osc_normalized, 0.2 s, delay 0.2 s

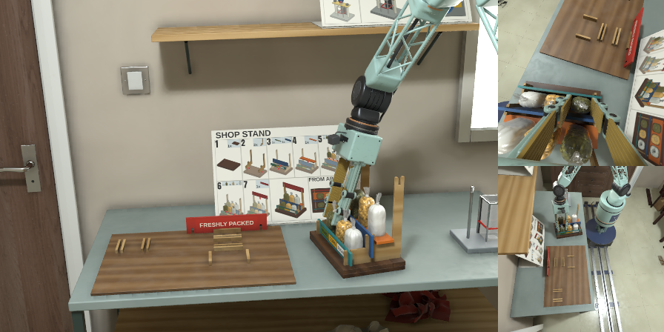R 179 -698 97, 28 -6 -96, -21 -98 0, 52. Base. Camera 1064 609 743, -41 -86 -31, -90 44 -3

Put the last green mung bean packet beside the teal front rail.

[0.039, -0.016, 0.165, -0.054, 0.021, -0.029, 0.41, 0.000, 0.000, 0.000]
